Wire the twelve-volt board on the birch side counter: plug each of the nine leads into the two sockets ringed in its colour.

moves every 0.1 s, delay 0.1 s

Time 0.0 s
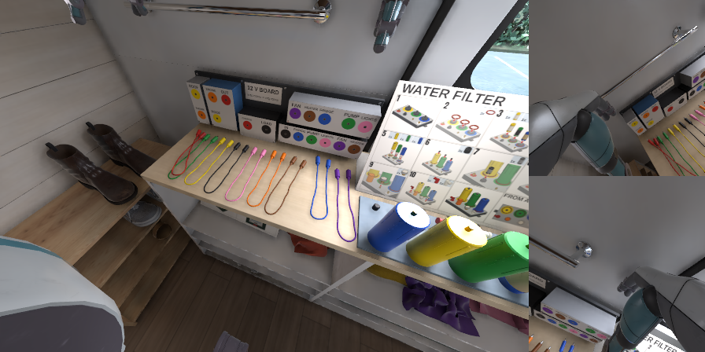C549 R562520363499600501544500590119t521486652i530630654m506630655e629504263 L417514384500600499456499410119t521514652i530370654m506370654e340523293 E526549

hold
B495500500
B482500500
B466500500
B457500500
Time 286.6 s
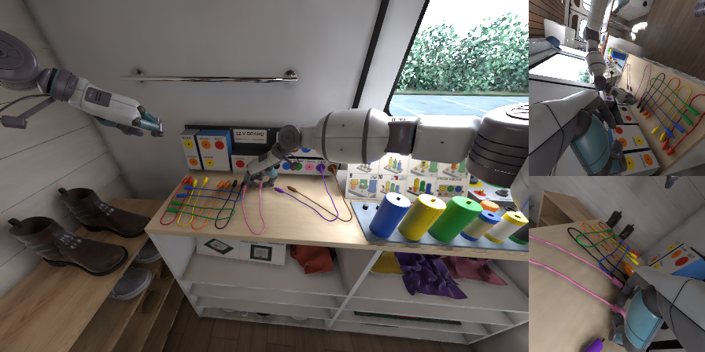C535 R497613391501598517400500506004t524540633i527575633m509554587e608532315 L417552374506577564400500509014t524466633i526417635m509446593e335536251 E500535

R499505498500499500500t500496501
Ri499503503m500501503
Ri499504503
Ri499504503m500500502
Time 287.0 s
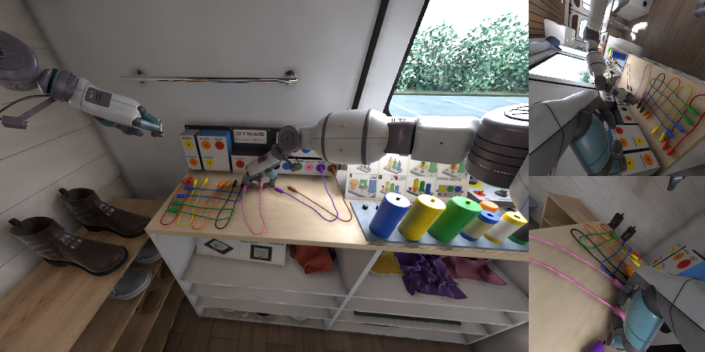C535 R497613391501598517400500505012t524535633i526580634m509555592e607533315 L417552374506577564400500509014t524466633i526417635m509446593e335536251 E500535

Rt500503500i500500502
Rt500504500i500497502
Rt500504500
Rt500503500i500497501
Rt500502500i500496501
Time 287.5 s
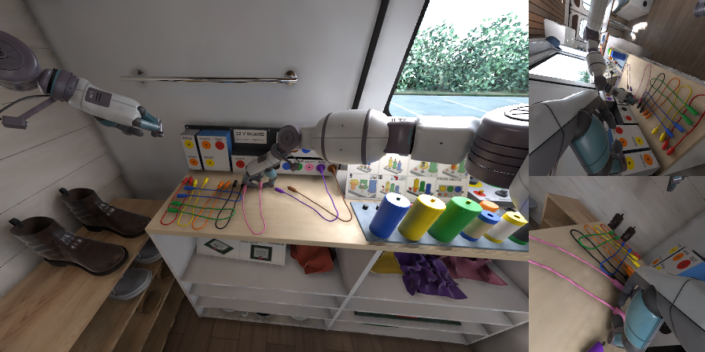C535 R496613391500598517400500505007t524538633i526577634m509554593e608533315 L417552374506577564400500509014t524466633i526417635m509446593e335536251 E500535

Rt500503500
Rt500503500i500497501
Rt500504500i500497501
Rt500499500i499501501
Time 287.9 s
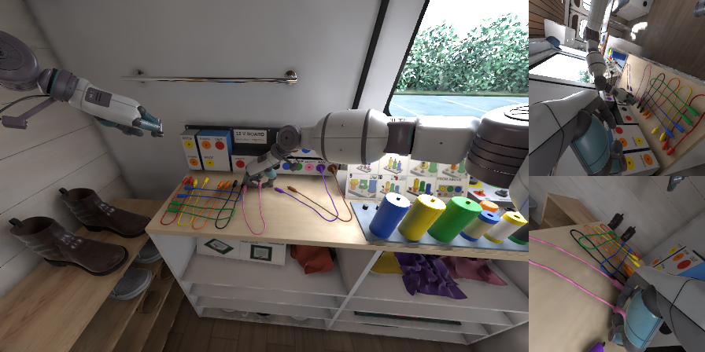C535 R496613391500598517400500505002t524541633i527574634m509554593e607533315 L417552374506577564400500509014t524466633i526417635m509446593e335536251 E500535

Rt501500499i500500501m500500499
Rt501502498i500498499m500500496
Rt501505498i501497499
Rm500500496
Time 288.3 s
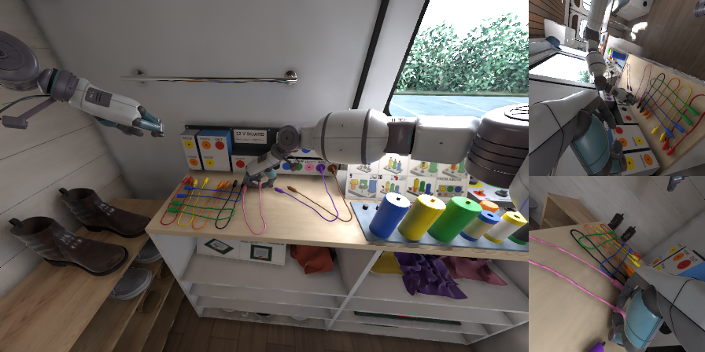C535 R496613390501598517400500505002t524541633i527574634m509554592e607533315 L417552374506577564400500509014t524466633i526417635m509446593e335536251 E500535

Ri500496500m500500496
Rm500500496
Rm500500496
Rt500504499m500500496
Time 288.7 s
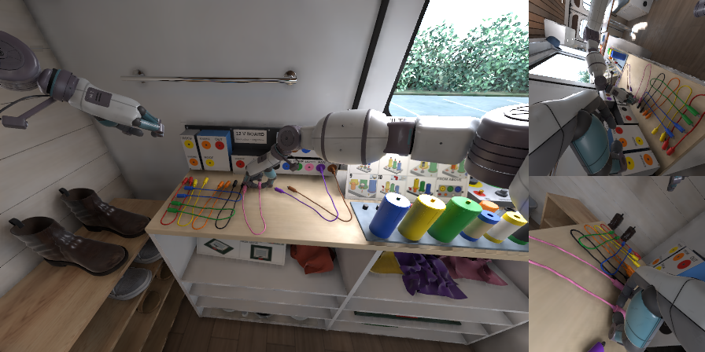C535 R496613391500598517400500505000t524543632i527573634m509554586e607533315 L417552374506577564400500509014t524466633i526417635m509446593e335536251 E500535

R501504500504500499500m500500496
R502504500511500499500m500500496
R502504500516500499500
R502504500519500499500i501496499m500501498e506476494
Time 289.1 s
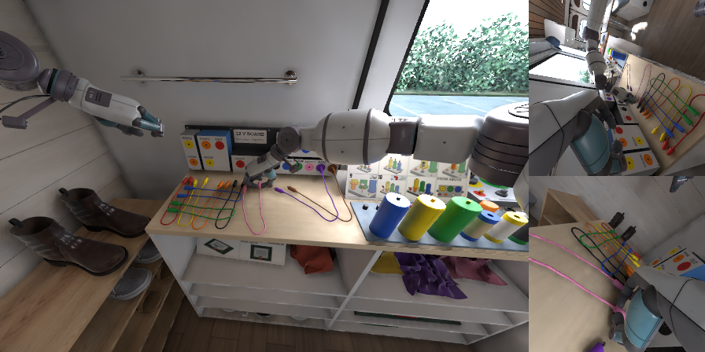C535 R496613391501597524400500505000t524543633i527573634m509554581e609531315 L417552374506577564400500509014t524466633i526417635m509446593e335536251 E500535

R502504501518500498500
R502504501517500498500
R501505500516500499500
R501505499517499499500e514517495
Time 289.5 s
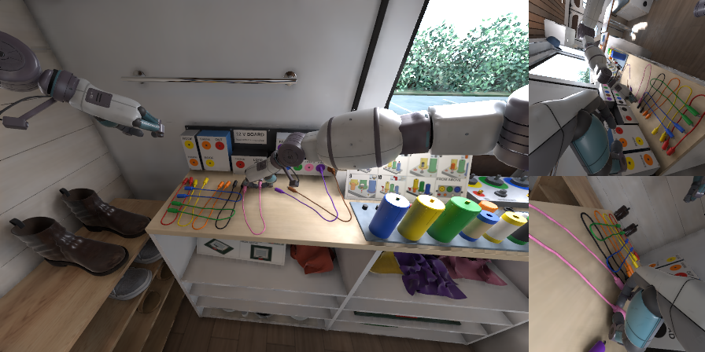C535 R497613392503588547400500505001t524542633i528572633m509555579e610522313 L417552374506577564400500509014t524466633i526417635m509446593e335536251 E500535

R500505499517499499500e521543494
R500505499517500499500e523553492
R501505500517500500500e518549492
R501504501512500500500
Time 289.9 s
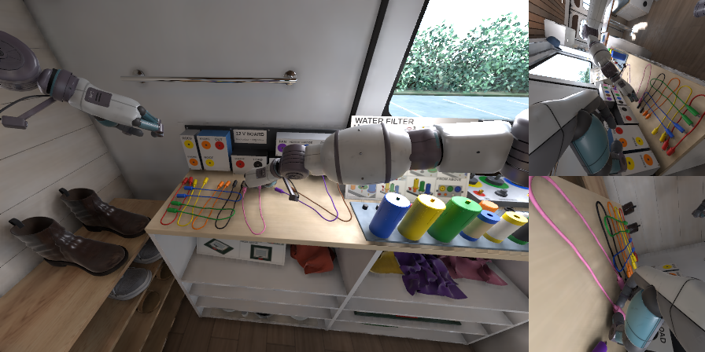C535 R496612391504574568400500505001t524542633i528572633m509555579e619537309 L417552374506577564400500509014t524466633i526417635m509446593e335536251 E500535

hold
hold
hold
hold
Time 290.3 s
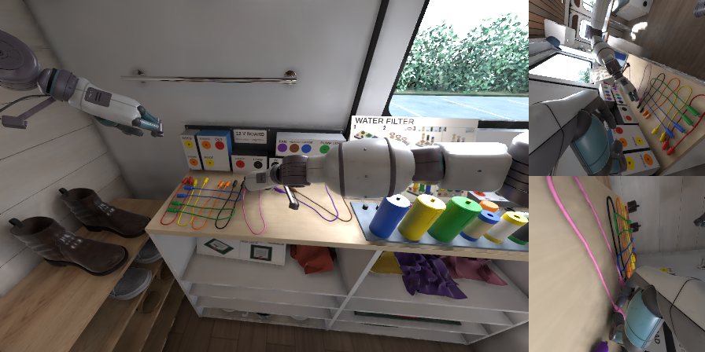C535 R497612392503568573400500505001t524542633i528572633m509555579e620540308 L417552374506577564400500509014t524466633i526417635m509446593e335536251 E500535

R501498502t502510496i501493498m500500501
R500492502t503516493i502487495
R500486502t503518491i503485492
R500483501t502515493i502487494m500501499
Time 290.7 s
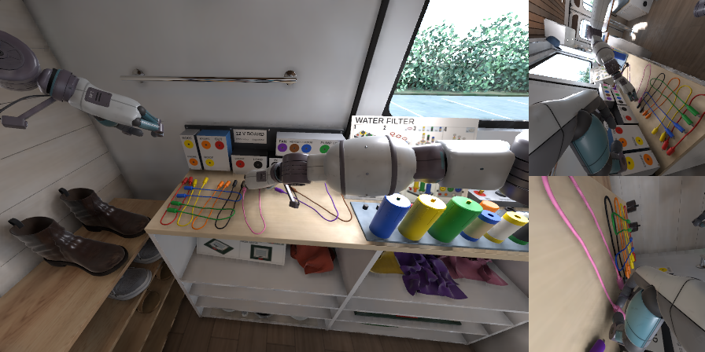C535 R497610392503569573400500505000t524543633i528572635m509555580e620539308 L417552374506577564400500509014t524466633i526417635m509446593e335536251 E500535

R500481500t502510496i500490496m500501497
R500482500t502507497i498492496m500501498
R500483500t503507497
R500483500
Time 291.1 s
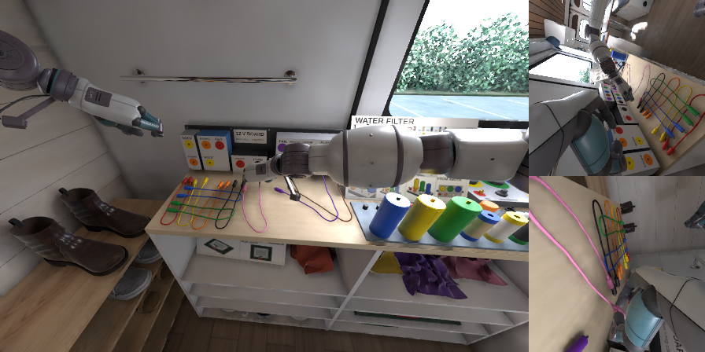C535 R497601392503568573400500505001t523543633i527572635m509556578e621532308 L417552374506577564400500509014t524466633i526417635m509446593e335536251 E500535

R500482500
R503482501500501499500
R514487502497501497500e502473495
R526493503493502495500e503465492 Le500499500
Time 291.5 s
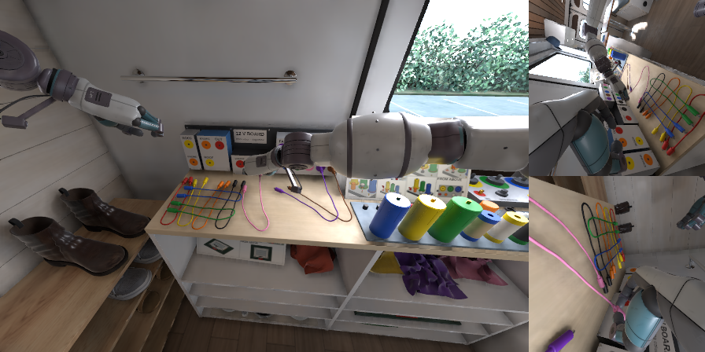C535 R499595392505569572400502505001t524543633i527572635m509556578e621525306 L417552374506577564400500509014t524466633i526417635m509446593e335536251 E500535

R538498504490503493500t502509496e503462490
R543503504489504492500t503511495i502490495m500500501e502465490
R546506505488504491500t503513494i503488494e502473491
R545506505488504491500t503514493i503486493e504483492
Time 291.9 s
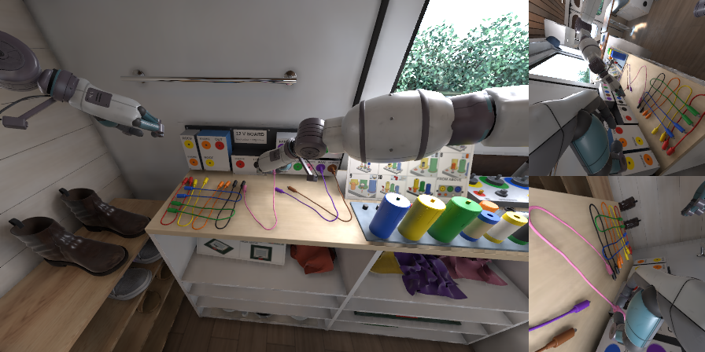C535 R513596393514576563401511508001t524543633i527572635m509556578e622515303 L417552374506577564400500509014t524466633i526417635m509446593e335536251 E500535

R545506505488504491500t503516492i502485491e505490493
R545506505488504490500t503518491i502483490e504494495
R544506505488504490500e503498497
R542506505488503491500e502499498
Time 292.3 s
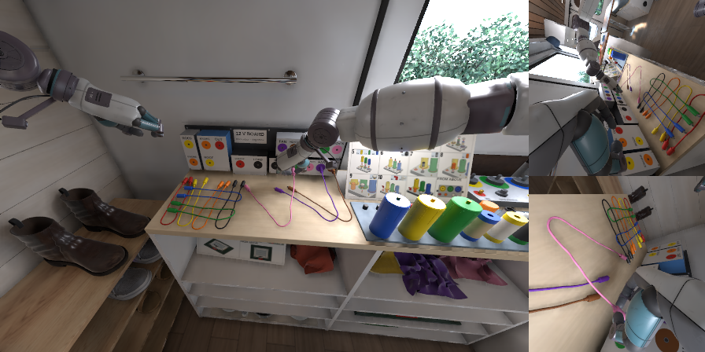C535 R534599394529583547404527510000t524543634i527572635m509556579e625510300 L417552374506577564400500509014t524466633i526417635m509446593e335536251 E500535

R535504504490503492500
R528504503493503494500
R519503502495502495500
R514502502496502497500t503516492i503485491
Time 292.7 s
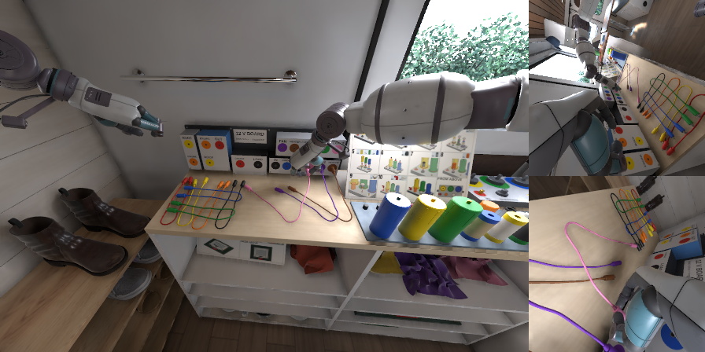C535 R547600395537585537407536510000t524543634i527572635m509556579e626510299 L417552374506577564400500509014t524466633i526417635m509446593e335536251 E500535

R506501501498501498500t503513493i503487492m500500499
Rt503509496i502491495
Rt502508497i501492496
hold
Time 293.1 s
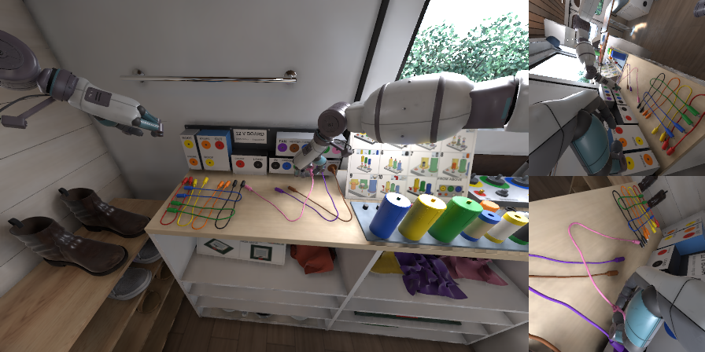C535 R548601395539585535408538510001t524543634i527572635m509556578e625510299 L417552374506577564400500509014t524466633i526417635m509446593e335536251 E500535

hold
hold
R499500505499500500500
R498500510
R498501512499500500500e490501508
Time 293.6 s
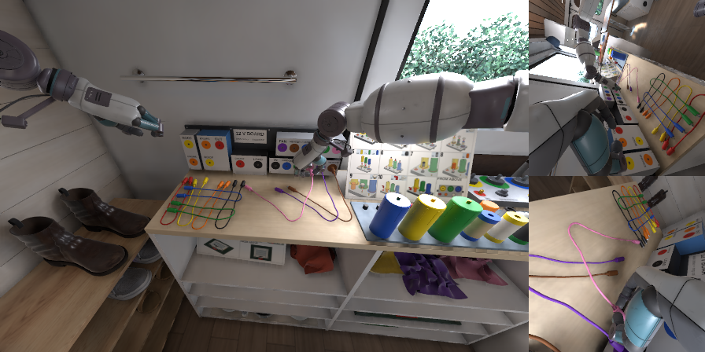C535 R548601396539586534408538510001t524543634i527572635m509556578e624511301 L417552374506577564400500509014t524466633i526417635m509446593e335536251 E500535

R499501510499500500500
R500500507
R501500505
R501500503
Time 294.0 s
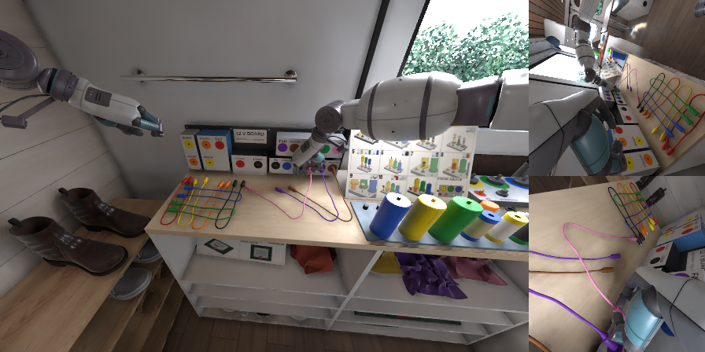C535 R548601400539586533408538509001t524543634i527572635m509556578e622511302 L417552374506577564400500509014t524466633i526417635m509446593e335536251 E500535

hold
Rt502509495i502492495m500500501
R500500501t502511495i502490494
Rt502513494i502488493
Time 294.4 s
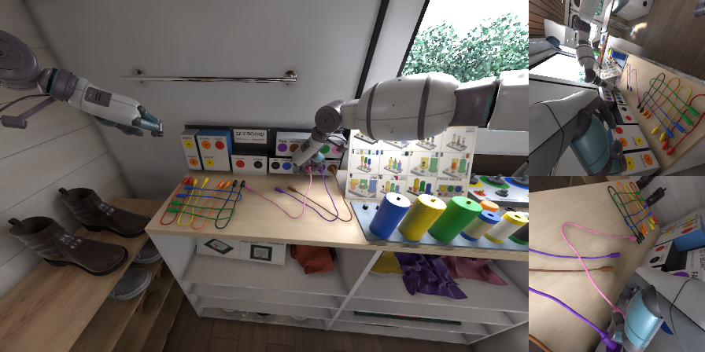C535 R548601400539586533408538509001t525543634i527572635m509556578e622511303 L417552374506577564400500509014t524466633i526417635m509446593e335536251 E500535

Rt501509496i501492496m500500499
Rt501511495i502490495
R500500503t502513494i503488494
R501500505t502514493i503487492
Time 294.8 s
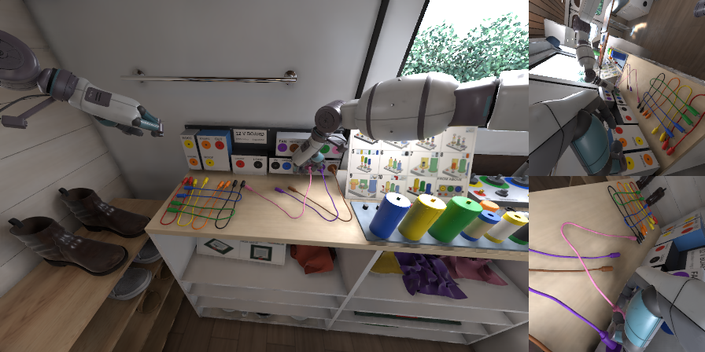C535 R548601400539586533408538509001t525543634i527572635m509556578e622511303 L417552374506577564400500509014t524466633i526417635m509446593e335536251 E500535

R501500505t502516492i502485491m500500501
Rt502518491i502483490
hold
hold
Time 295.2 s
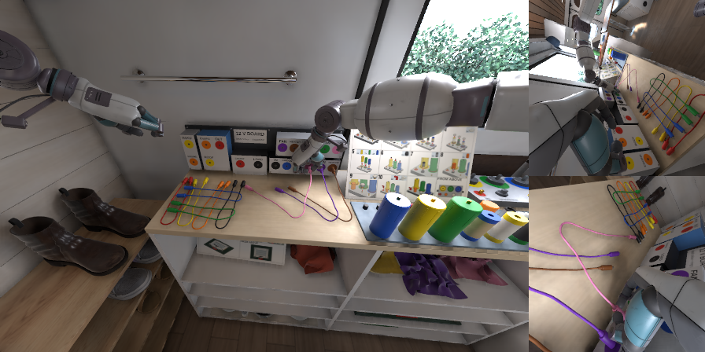C535 R548601401539586533408538509000t525543633i527572635m509556579e621512303 L417552374506577564400500509014t524466633i526417635m509446593e335536251 E500535

R500499504t502521489i504480488
R501499506t504526484i506475483
R501499508t504527484i506475482
R501500508t503528483i505473481
hold
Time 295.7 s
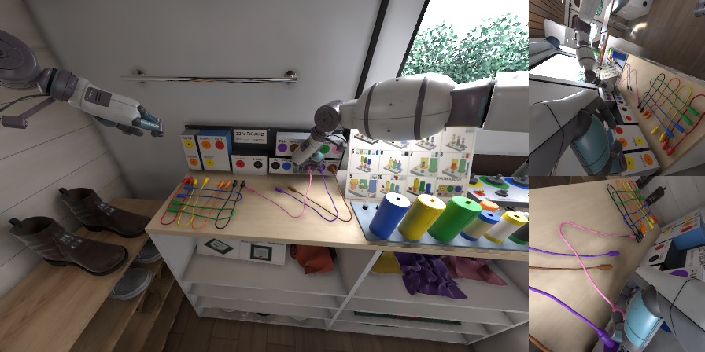C535 R548601402539586533408538509000t526544633i527572635m509556579e621512304 L417552374506577564400500509014t524466633i526417635m509446593e335536251 E500535

R501499505
R501499503500500500500
R501499502
hold
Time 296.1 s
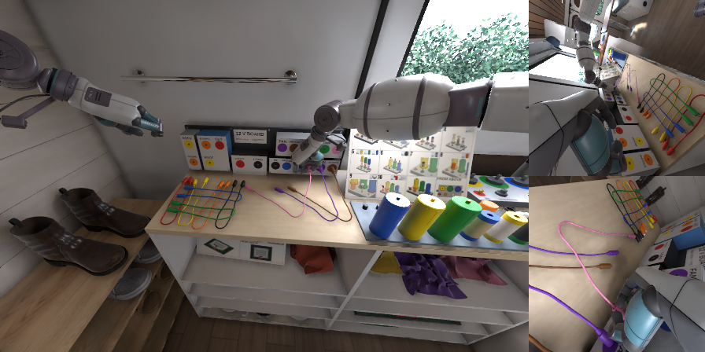C535 R548601403538586534408538508000t526544634i528572635m509556579e621513304 L417552374506577564400500509014t524466633i526417635m509446593e335536251 E500535

hold
hold
R500500502t501515493i502485492
Rt500499500i500499500
Ri500501500
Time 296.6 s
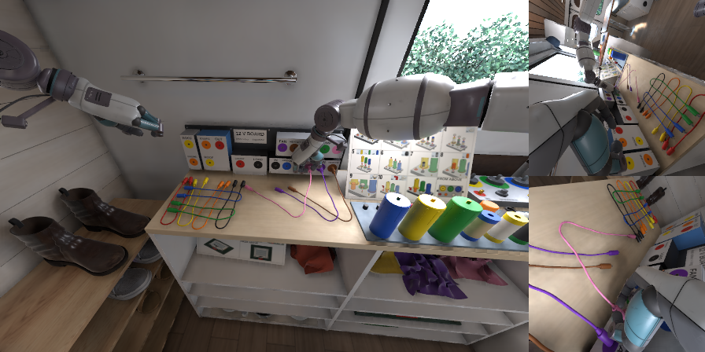C535 R548601403538586534408538508000t526544634i528572635m509556579e621513304 L417552374506577564400500509014t524466633i526417635m509446593e335536251 E500535

Rt500499500
Rt500499500i500501500
Ri500501500
Rt500495500i500505500m500500501
Rt499491499i499510499m500501505
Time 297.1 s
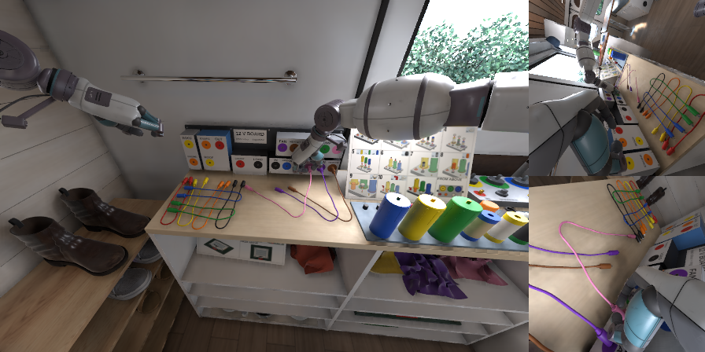C535 R548601403538586534408538508005t526540634i528575635m509556579e621513304 L417552374506577564400500509014t524466633i526417635m509446593e335536251 E500535

Ri498508500m500498510
R500500501t498496500m500499514
Rt499500500i499500500
Rm500501509
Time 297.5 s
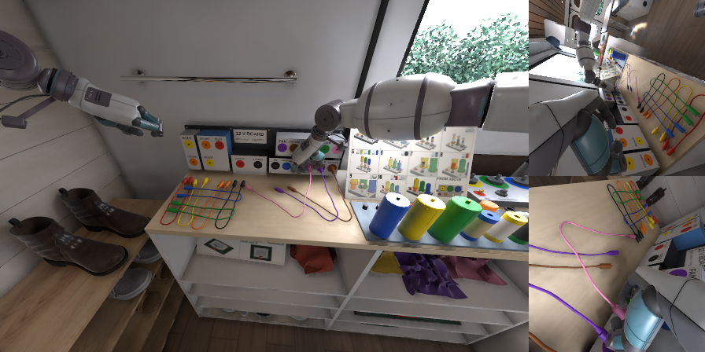C535 R548601403538586534408538508015t525533633i526583635m509554590e621513304 L417552374506577564400500509014t524466633i526417635m509446593e335536251 E500535

R498497501m500501508
R495491500e496491500
R492483498m500501504
R490477496m500500503
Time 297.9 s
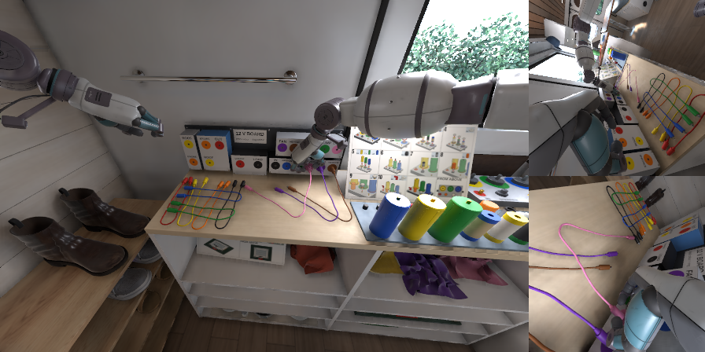C535 R547598402538586534408538509014t524534633i526582635m508555599e620510303 L417552374506577564400500509014t524466633i526417635m509446593e335536251 E500535

R490479495m500500502
R493485496m500500498
R496491498m500500496
hold
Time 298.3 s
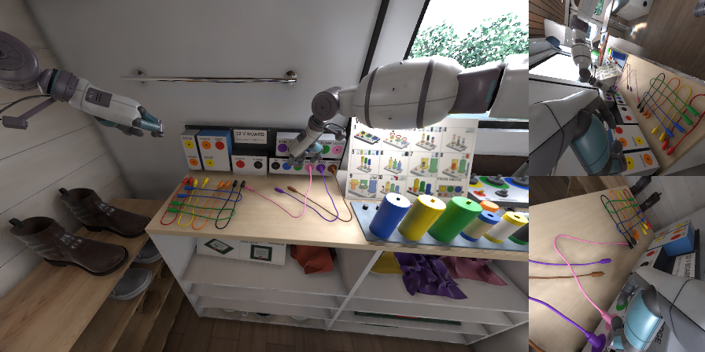C535 R544591401538586534408538509014t524534633i526582635m508555599e620508303 L417552374506577564400500509014t524466633i526417635m509446593e335536251 E500535

Rm500499497
Rm500499497
hold
Rm500500498
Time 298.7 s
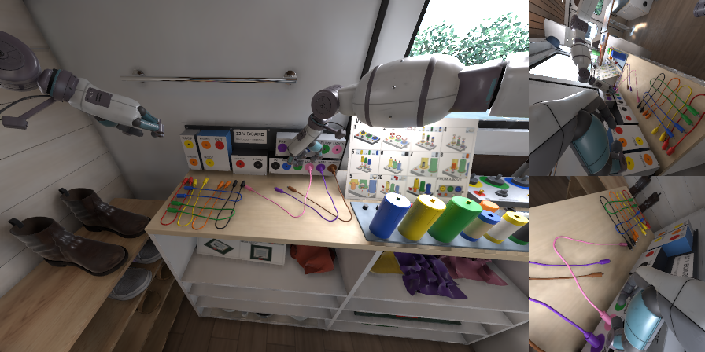C535 R544591401538586534408538509014t524534633i526582635m508554594e620507303 L417552374506577564400500509014t524466633i526417635m509446593e335536251 E500535

hold
R497501499500499501500m500501499
R491502497501496502500e500500500
R482505495501492503500
R473506492502489505500
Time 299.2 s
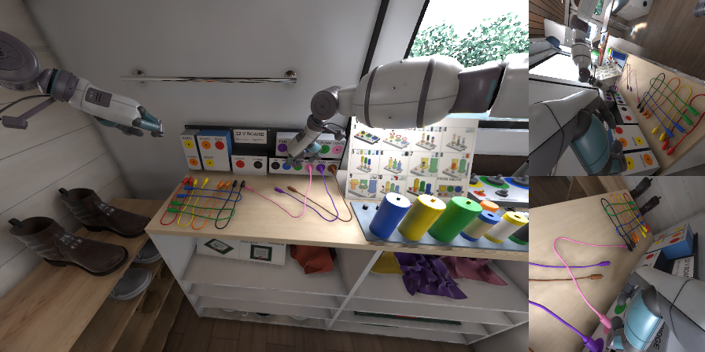C535 R541591400536586536407536506014t524534633i526582635m508555593e620508303 L417552374506577564400500509014t524466633i526417635m509446593e335536251 E500535

R466509490502486507500
R463510489502484508500e501519505
R461511489501482509500e497521508
R459511489500482509500e495523509
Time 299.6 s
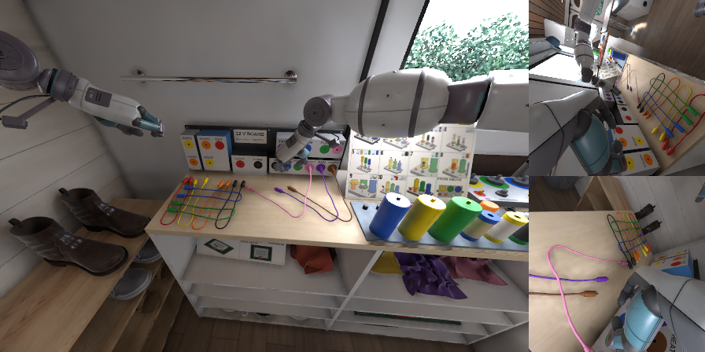C535 R524595396517588544405526484014t524534633i526582635m508555593e619515305 L417552374506577564400500509014t524466633i526417635m509446593e335536251 E500535

R459511490500483509500e493527510
R460511490500483509500e492530511
R460510491500482509500e490530511
R460512490499482509500e485531513
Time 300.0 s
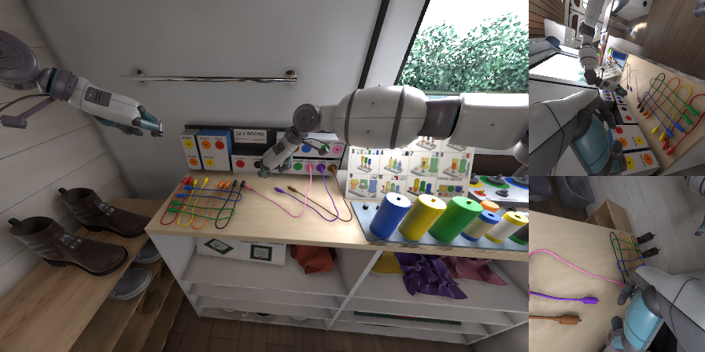C535 R507599392495589546409515461014t524534633i526582635m508555593e616526310 L417552374506577564400500509014t524466633i526417635m509446593e335536251 E500535

R461511491498483509500e483531513
R464510492498485508500e484530511
R470509493499487507500e484524510
R478506495499491505500e486518508
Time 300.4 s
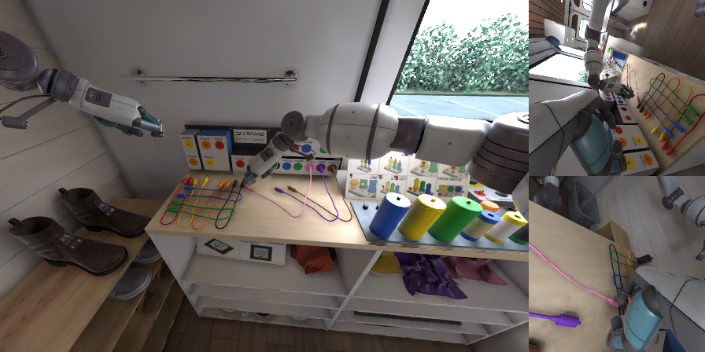C535 R493603389478588541417505444014t524534633i526582635m508555593e611535314 L417552374506577564400500509014t524466633i526417635m509446593e335536251 E500535

R485503496499493503500e490513505
R488504496499495503500e492511504
R491503498500496502500
hold
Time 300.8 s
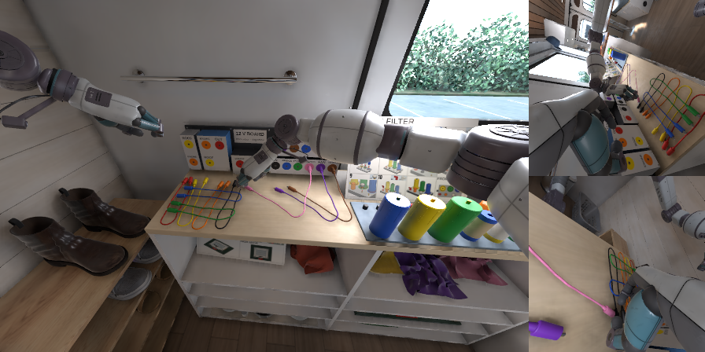C535 R486605387469587538423501436014t524534633i526582635m508555593e605542317 L417552374506577564400500509014t524466633i526417635m509446593e335536251 E500535

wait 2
R500499500
hold
R499502500499500499500
R499505499497500498500
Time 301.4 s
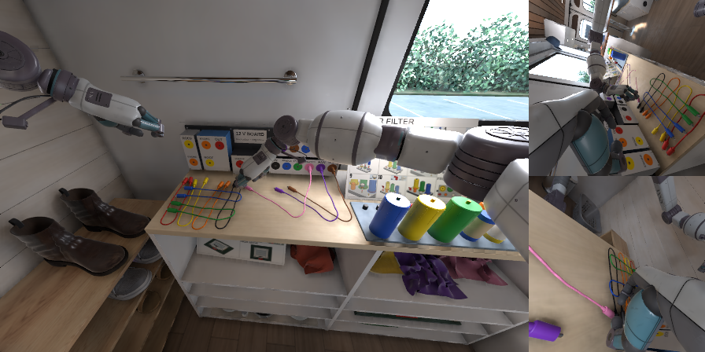C535 R486605387469587538424501435014t524534633i526582635m508555593e605542317 L417552374506577564400500509014t524466633i526417635m509446593e335536251 E500535

R498509499494499496500
R497512499492499494500
R497514499492499493500
R498513499494500494500
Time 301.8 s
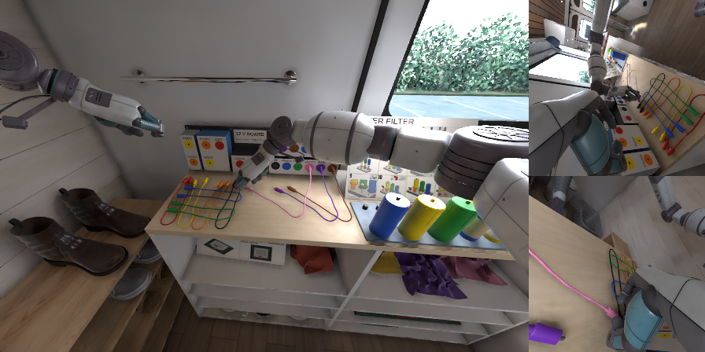C535 R485608386473591531424500435014t524534633i526582635m508555593e600543319 L417552374506577564400500509014t524466633i526417635m509446593e335536251 E500535

R499512499496500496500
R500510500497500497500e490500504
R500507500
R501505500499500499500
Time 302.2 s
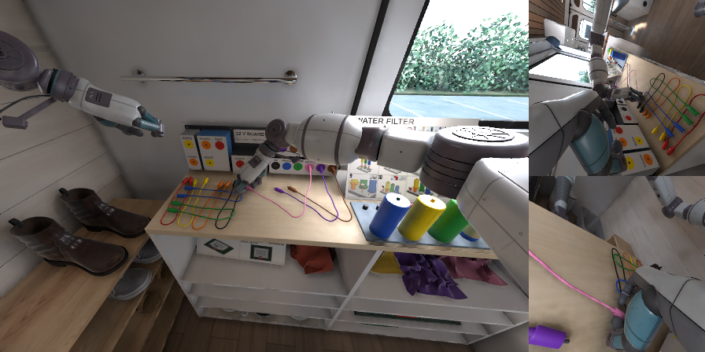C535 R485613386479595524425499434014t524534633i526582634m508555593e595543321 L417552374506577564400500509014t524466633i526417635m509446593e335536251 E500535

R501505500i500501501
Rt500503500i500498501
Rt500505500i500497501
hold
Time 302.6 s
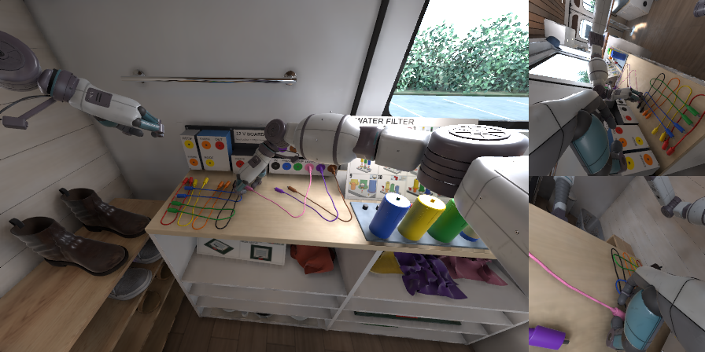C535 R485613386479595523424499434013t524534633i526581634m508555593e595543321 L417552374506577564400500509014t524466633i526417635m509446593e335536251 E500535

Ri500497501
Ri500496501
hold
Rt499502500i500496501
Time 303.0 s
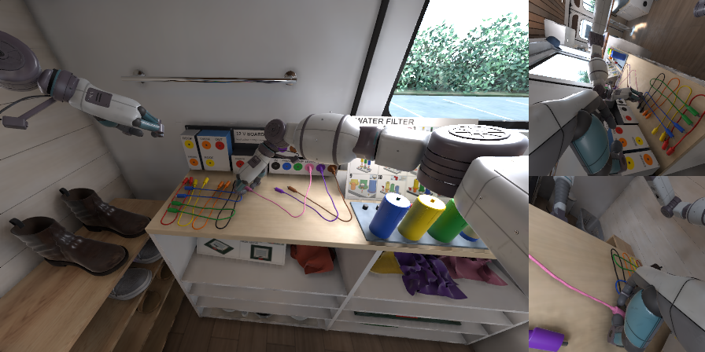C535 R484613386479595523424499434008t525539633i526579634m508555593e595543321 L417552374506577564400500509014t524466633i526417635m509446593e335536251 E500535

Rt500503500i501496501
Ri501496501
Rt500503500i500496501
Rt500503500i500496500
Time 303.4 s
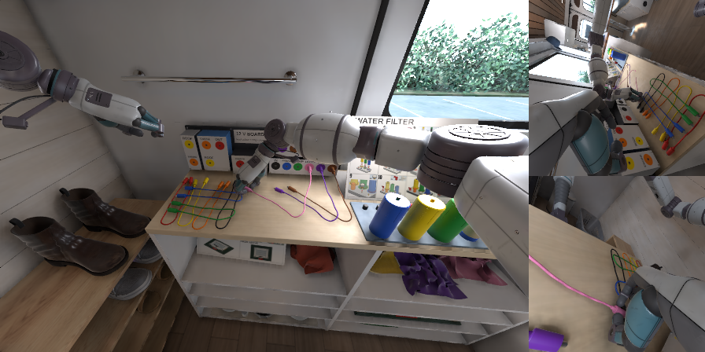C535 R484613386479595523424499434004t524541633i527577635m508555593e595543321 L417552374506577564400500509014t524466633i526417635m509446593e335536251 E500535

Rt500503500i500496500
Rt500499500i500500501
Rt500501499i500498500m500500498
Rt501503498i501495499m500499496
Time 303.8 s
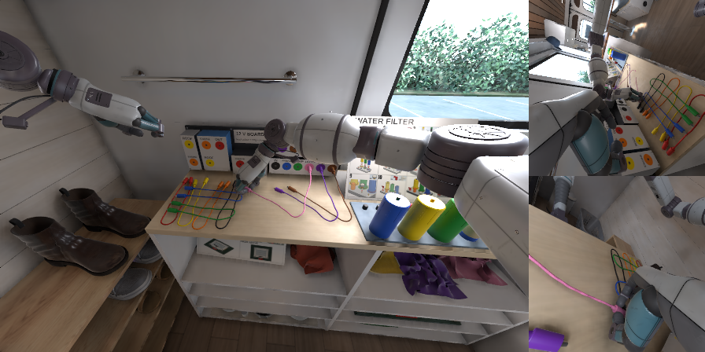C535 R484613386479595523425499434002t524543633i527575635m508555593e595543321 L417552374506577564400500509014t524466633i526417635m509446593e335536251 E500535

Rt501505498
Rm500500496
Ri501495499m500500496
Rm500500496
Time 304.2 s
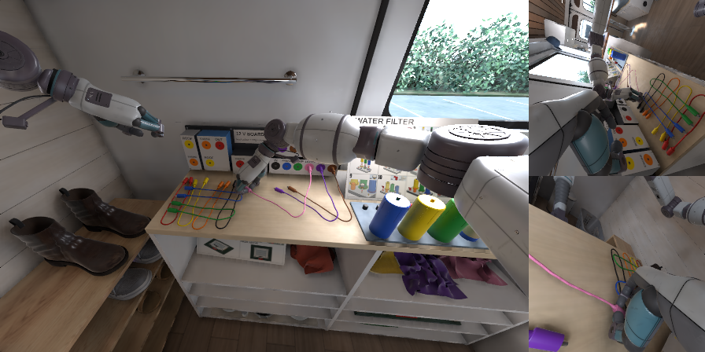C535 R484613386479595523425499434000t525544632i527574634m509554589e595543321 L417552374506577564400500509014t524466633i526417635m509446593e335536251 E500535

Rm500500496
Rm500500496
R502504501
R502502501m500500496
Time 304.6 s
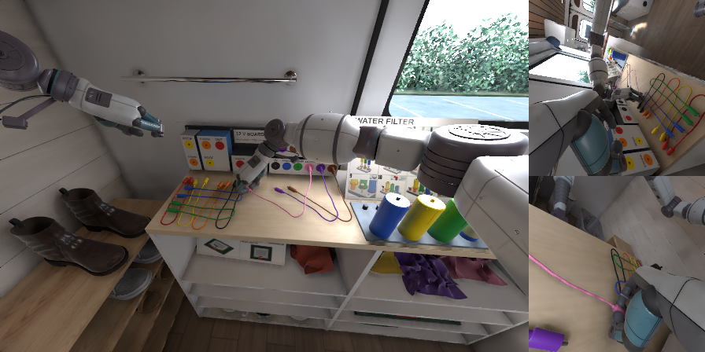C535 R484613386479595523425499434000t525544632i527574634m509554583e595543321 L417552374506577564400500509014t524466633i526417635m509446593e335536251 E500535

R502501501500504500500
R501501501500511500500
R501501501501516500500m500501498e514490495
R501501501501518500500
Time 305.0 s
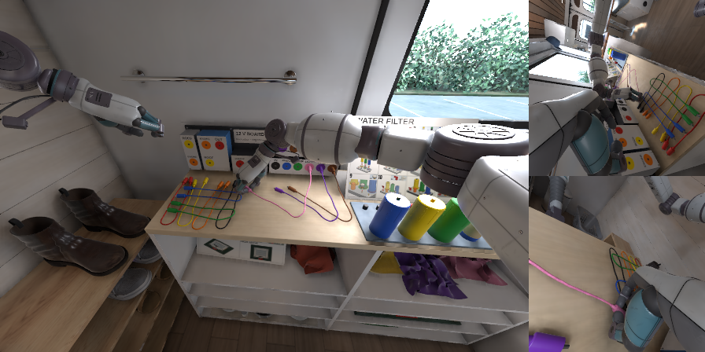C535 R485613386482595524419499442000t525544632i527574635m509554580e598541320 L417552374506577564400500509014t524466633i526417635m509446593e335536251 E500535

R501501501501519500500
R501501501500519500500e512484494
R501502500501518501500
R501505500501518501500m500501500
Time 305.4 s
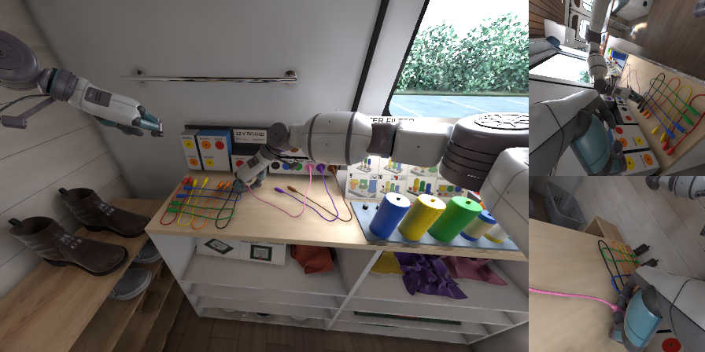C535 R485613386488595528407500462000t525544633i527574635m509555579e601536318 L417552374506577564400500509014t524466633i526417635m509446593e335536251 E500535

R501506500504515501500e506480496
R501505500510508502500e507479495
R501505500516502503500t500505498i500495499
R501505500518500503500
